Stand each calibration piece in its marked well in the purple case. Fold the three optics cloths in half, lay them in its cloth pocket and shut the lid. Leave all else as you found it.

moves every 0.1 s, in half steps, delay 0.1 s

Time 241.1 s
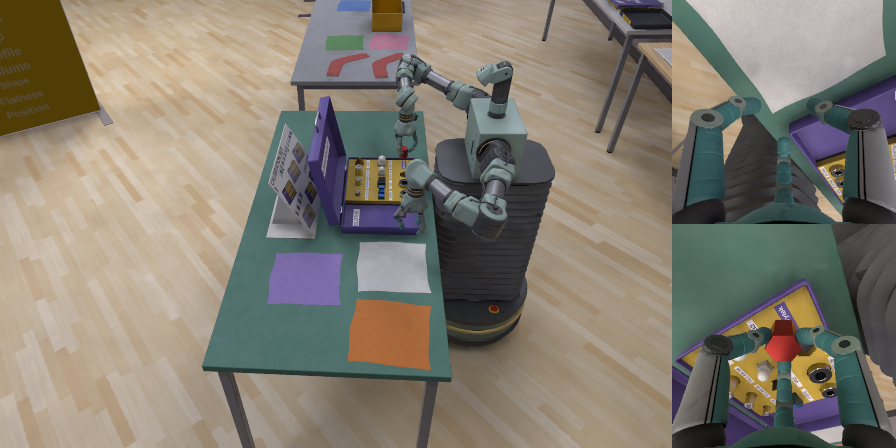C542 R570816722500600501544501410031t500476646i520512646m481512646e577751790 L564811593500600500400500508060t500537647i533481646m467481646e614764545

R502506406
R501520430
R501530458
R503534484
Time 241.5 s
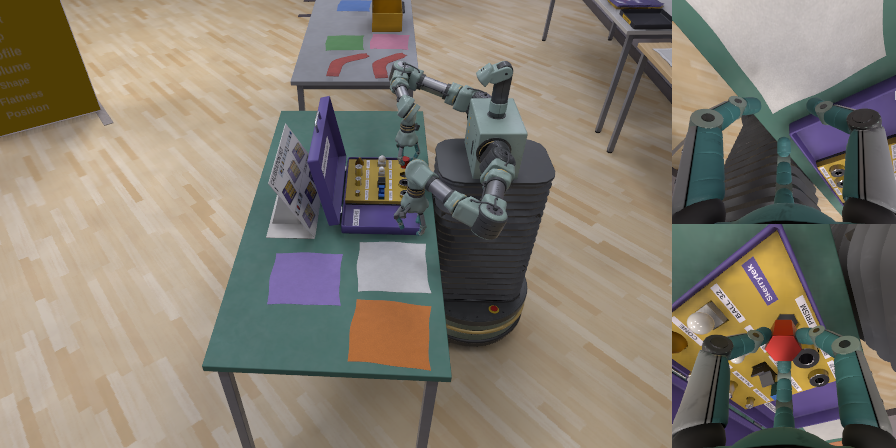C542 R569820707500600501544501410031t500476646i520512646m481512646e569754777 L564811593500600500400500507060t500537647i533481646m467481646e614764545

R504530496
R504518502
hold
hold
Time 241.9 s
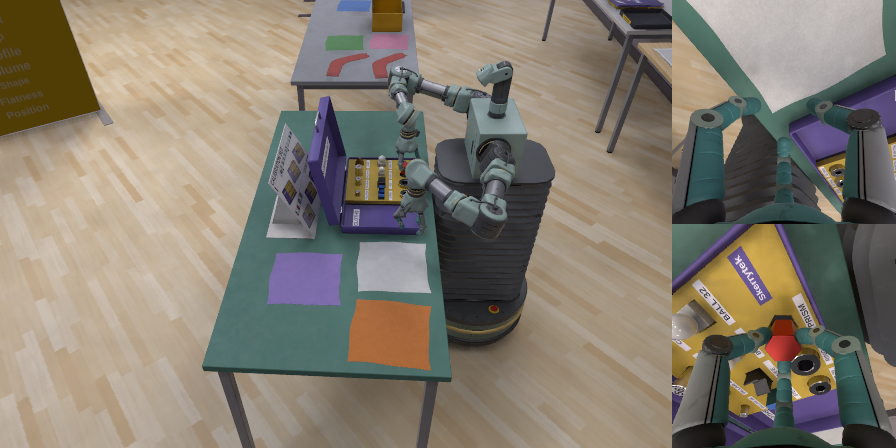C542 R570824706500600500544501410031t500476646i520512646m481512646e567757776 L564811593500600500400500508060t500537647i533481646m467481646e614764546

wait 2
Ri482491491m520490490
hold
R500498502
R500498504
